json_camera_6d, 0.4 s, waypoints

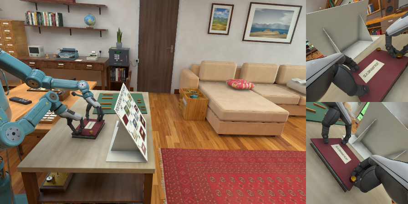R -417 159 1056, -1 93 37, 99 -5 16, 0, tips 6 40 121, 26 57 125, 6 50 123. L -371 106 1196, -10 99 2, -95 -10 29, 58, tips 18 -11 124, 21 -83 125, 5 -84 125. Base. Camera 1388, 6 -93 -36
{"right": {"position": [-0.417, 0.159, 1.056], "rotation": [-0.171, -0.362, 0.917, 0.985, -0.053, 0.163], "gripper": 0.000, "thumb": [0.006, 0.040, 0.121], "index": [0.026, 0.057, 0.125], "middle": [0.006, 0.050, 0.123]}, "left": {"position": [-0.371, 0.106, 1.196], "rotation": [-0.286, -0.013, -0.958, -0.953, -0.101, 0.285], "gripper": 0.058, "thumb": [0.018, -0.011, 0.124], "index": [0.021, -0.083, 0.125], "middle": [0.005, -0.084, 0.125]}, "base": [0.000, 0.000, 0.000]}

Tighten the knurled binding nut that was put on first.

{"right": {"position": [-0.418, 0.160, 1.060], "rotation": [-0.067, -0.360, 0.930, 0.998, -0.015, 0.066], "gripper": 0.000, "thumb": [0.018, 0.067, 0.109], "index": [0.020, 0.039, 0.118], "middle": [0.005, 0.039, 0.117]}, "left": {"position": [-0.374, 0.112, 1.200], "rotation": [-0.284, -0.013, -0.959, -0.953, -0.106, 0.284], "gripper": 0.058, "thumb": [0.015, -0.010, 0.124], "index": [0.021, -0.084, 0.125], "middle": [0.004, -0.083, 0.125]}, "base": [0.000, 0.000, 0.001]}
